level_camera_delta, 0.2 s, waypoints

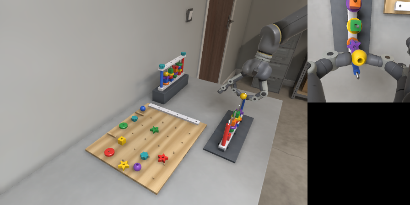R 407 443 779, -23 97 -8, -80 -15 58, 23, tips 0 -24 157, 30 97 176, 0 23 160, -30 94 176. Base. Camera 595, 0 52 85, 100 -1 0

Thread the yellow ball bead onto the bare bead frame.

R501502500500500500486t500505498i500500500m500491497r500500500 B500500500
